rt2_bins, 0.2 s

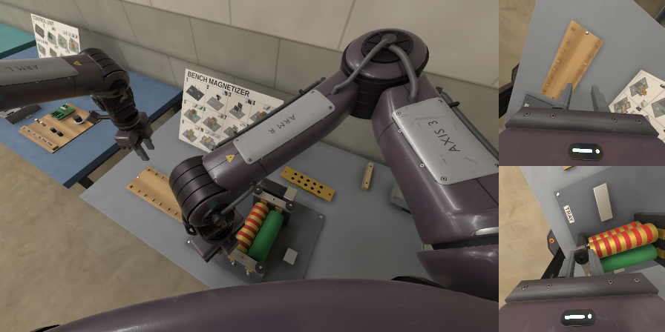R 275 40 980, 1 0 -100, 63 -77 1, 25. L 589 269 1002, 0 0 -100, 98 -19 0, 36. Base. Camera 130 -7 1508, 58 -7 -81, -12 -99 0

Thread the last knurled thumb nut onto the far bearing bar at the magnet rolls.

0 128 128 128 128 128 128 171 128 128 128 128 128 128 171 128 128 128
